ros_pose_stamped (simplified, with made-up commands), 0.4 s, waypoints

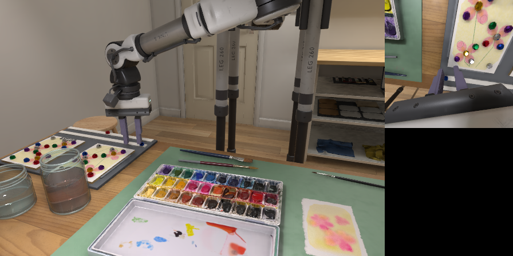R 572 -314 45, 1 0 -100, 28 -96 0, 24. Base. Camera 1180 48 350, -88 -28 -37, -29 96 -3
pose: {position: {x: 0.5722, y: -0.3136, z: 0.0455}, orientation: {x: -0.990, y: -0.142, z: -0.007, w: 0.000}}
gripper: {position: 0.0240}
base: {forward: 0.0000, left: 0.0000, turn_left: 0.000}

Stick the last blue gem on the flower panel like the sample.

pose: {position: {x: 0.5381, y: -0.3052, z: 0.0368}, orientation: {x: -0.990, y: -0.142, z: 0.006, w: -0.002}}
base: {forward: 0.0000, left: 0.0002, turn_left: 0.000}
